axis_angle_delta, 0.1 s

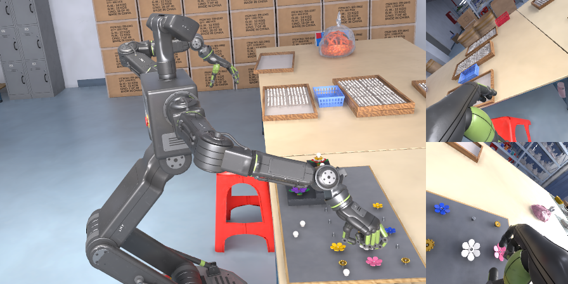R 415 -659 43, -1 0 -100, 74 -67 -1, 26, tips 17 19 106, 16 75 108, 6 43 74, -10 40 66, -22 39 60. L 313 455 254, 0 0 -100, -100 0 0, 96, tips 15 12 123, 21 -106 124, 4 -106 125, -13 -107 122, -28 -104 102. Base. Camera -153 -1725 815, 17 92 -35, 97 -21 -9

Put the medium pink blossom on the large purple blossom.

right position: -0.1 -3.7 -0.7; rotation: -0.82 -0.52 -0.24 0.4; gripper: 2.5; thumb: 0.0 0.0 0.0; index: 0.0 0.0 0.0; middle: 0.0 0.0 0.0; ring: 0.0 0.0 0.0; little: 0.0 0.0 0.0
left position: 0.0 0.0 0.0; rotation: 0.16 0.99 0.02 0.1
base: 0.0 0.0 0.0
